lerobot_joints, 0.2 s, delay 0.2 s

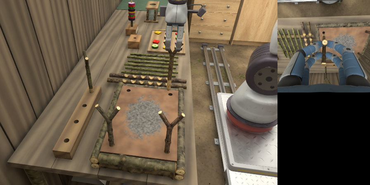R joints 19 -8 131 0 57 -109, 583 -101 1079, -1 0 -100, -1 100 0, 7, tips 18 -9 146, 18 14 146, -18 12 146, -18 -11 146. Torso joints 397. Camera 590 629 1435, 12 -78 -62, -99 -16 0
{"j1.pos": 18.8, "j2.pos": -8.3, "j3.pos": 131.4, "j4.pos": -0.2, "j5.pos": 57.5, "j6.pos": -109.1, "grip.pos": 5, "thumb_x.pos": 18.5, "thumb_y.pos": -8.9, "thumb_z.pos": 146.1, "index_x.pos": 18.4, "index_y.pos": 13.6, "index_z.pos": 146.3, "middle_x.pos": -18.4, "middle_y.pos": 11.5, "middle_z.pos": 146.1, "ring_x.pos": -18.4, "ring_y.pos": -11.2, "ring_z.pos": 145.6, "t1.pos": 396.9}

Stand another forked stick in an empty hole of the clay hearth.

{"j1.pos": 19.4, "j2.pos": -8.3, "j3.pos": 134.3, "j4.pos": -0.2, "j5.pos": 54.6, "j6.pos": -109.7, "grip.pos": 0, "thumb_x.pos": 18.5, "thumb_y.pos": 7.0, "thumb_z.pos": 138.2, "index_x.pos": 18.4, "index_y.pos": -9.9, "index_z.pos": 134.7, "middle_x.pos": -18.4, "middle_y.pos": -9.5, "middle_z.pos": 135.1, "ring_x.pos": -18.4, "ring_y.pos": 7.8, "ring_z.pos": 136.6, "t1.pos": 396.9}
